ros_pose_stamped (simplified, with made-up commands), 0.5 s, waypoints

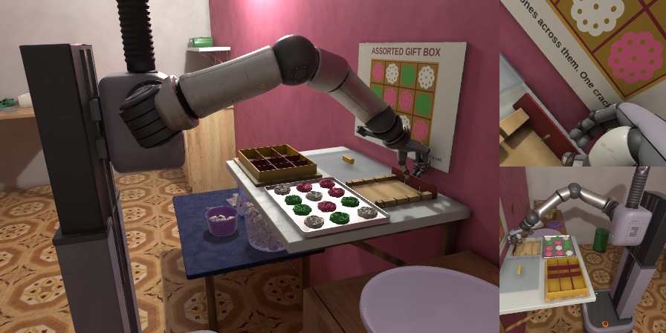R 694 -96 40, 14 1 -99, 99 6 14, 14, tips 12 26 104, 20 53 105, 6 53 105, -8 34 55. Base. Camera 102 -879 382, 20 93 -32, 97 -22 -4
pose: {position: {x: 0.6935, y: -0.0962, z: 0.0402}, orientation: {x: 0.685, y: 0.725, z: 0.051, w: 0.047}}
gripper: {position: 0.0145}
thumb: {thumb_x: 0.0123, thumb_y: 0.0256, thumb_z: 0.1044}
index: {index_x: 0.0202, index_y: 0.0526, index_z: 0.1051}
middle: {middle_x: 0.0056, middle_y: 0.0528, middle_z: 0.1050}
ring: {ring_x: -0.0082, ring_y: 0.0337, ring_z: 0.0553}
base: {forward: 0.0000, left: 0.0000, turn_left: 0.000}

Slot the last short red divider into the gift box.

pose: {position: {x: 0.6934, y: -0.0961, z: 0.0303}, orientation: {x: 0.685, y: 0.725, z: 0.051, w: 0.048}}
gripper: {position: 0.0131}
thumb: {thumb_x: 0.0123, thumb_y: 0.0275, thumb_z: 0.1044}
index: {index_x: 0.0202, index_y: 0.0505, index_z: 0.1051}
middle: {middle_x: 0.0056, middle_y: 0.0508, middle_z: 0.1050}
ring: {ring_x: -0.0082, ring_y: 0.0337, ring_z: 0.0549}
